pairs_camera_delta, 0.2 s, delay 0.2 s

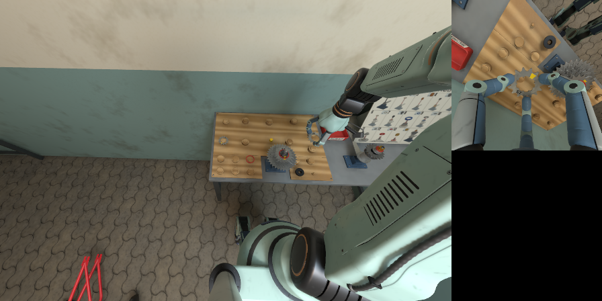R 378 -58 626, 0 46 89, -99 15 -8, 47, tips 0 -32 146, 27 16 146, -28 16 146. Base. Camera 1507, 0 -46 -89

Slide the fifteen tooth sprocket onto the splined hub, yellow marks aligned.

position x=-86 y=+32 z=-17 rotation rx=-0.4 ry=+1.5 rz=+4.0 grip=-15 thumb thumb_x=+0 thumb_y=+5 thumb_z=-1 index index_x=-7 index_y=-4 index_z=-2 middle middle_x=+7 middle_y=-4 middle_z=-2 | base forward=+0 left=+0 turn_left=+0.0
